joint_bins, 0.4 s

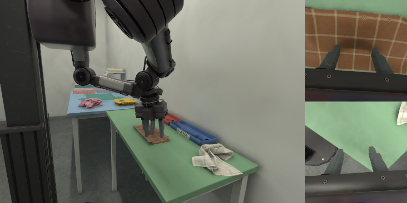R joints 26 59 -66 119 -62 -48 85, 319 -202 121, 17 0 -99, 70 -70 12, 50. L joints 2 -1 -26 79 -2 -82 28, 417 57 28, -1 0 -100, 0 -100 0, 63. Torso joints 871. Base. Camera 69 -702 365, 42 88 -21, 91 -42 3

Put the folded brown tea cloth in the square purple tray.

128 128 128 128 128 128 128 116 130 127 129 121 128 133 127 146 128 128 128 128
